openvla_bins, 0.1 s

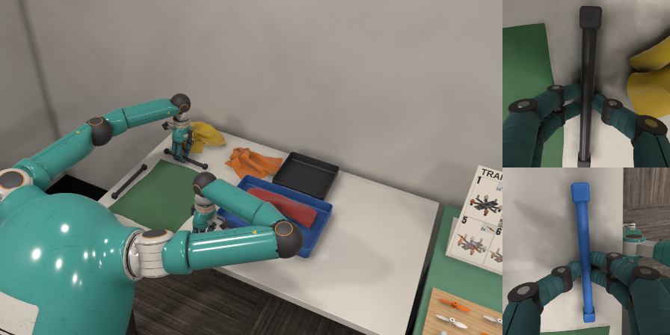R -145 235 1505, -7 80 60, -48 50 -72, 6, tips 0 -12 145, 12 11 147, -12 11 146. L -257 -41 1833, -4 77 63, 49 -53 69, 9, tips 0 14 145, 12 -12 146, -12 -12 146. Base. Camera 1163, 5 -77 -64

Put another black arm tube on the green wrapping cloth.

128 127 127 128 128 128 0 128 128 128 128 128 128 128 128 128 128 124 124 128 128 128 0 128 128 128 128 128 128 128 128 128 128 128 128
